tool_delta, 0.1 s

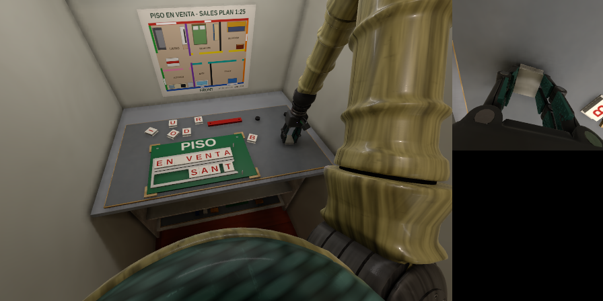R 315 607 635, 0 100 0, -100 0 -2, 44. Head -25 48. Camera 648, 0 74 67, 100 0 0

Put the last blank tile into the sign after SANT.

R504506476500500499496
